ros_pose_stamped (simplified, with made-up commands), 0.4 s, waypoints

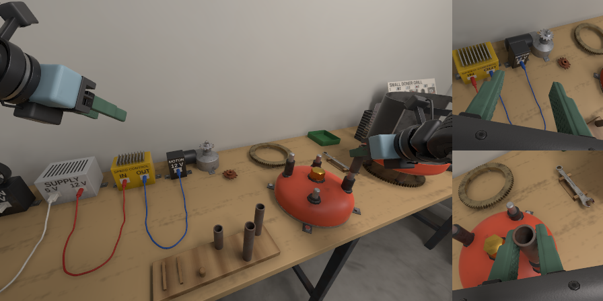R 648 -354 193, 79 4 -61, 5 -100 0, 20. L 577 226 324, 76 -21 -61, -26 -97 1, 54. Base. Camera 245 -1 436, 86 -1 -50, -1 -100 0
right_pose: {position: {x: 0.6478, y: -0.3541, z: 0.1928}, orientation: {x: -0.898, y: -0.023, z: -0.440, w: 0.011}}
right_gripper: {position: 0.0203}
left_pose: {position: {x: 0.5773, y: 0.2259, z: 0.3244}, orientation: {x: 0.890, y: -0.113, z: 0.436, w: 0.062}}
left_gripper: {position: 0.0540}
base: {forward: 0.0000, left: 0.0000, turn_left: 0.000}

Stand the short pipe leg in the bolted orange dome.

right_pose: {position: {x: 0.6469, y: -0.3540, z: 0.1827}, orientation: {x: -0.898, y: -0.023, z: -0.440, w: 0.011}}
right_gripper: {position: 0.0002}
left_pose: {position: {x: 0.5772, y: 0.2259, z: 0.3245}, orientation: {x: 0.890, y: -0.114, z: 0.436, w: 0.062}}
base: {forward: 0.0001, left: 0.0002, turn_left: 0.000}
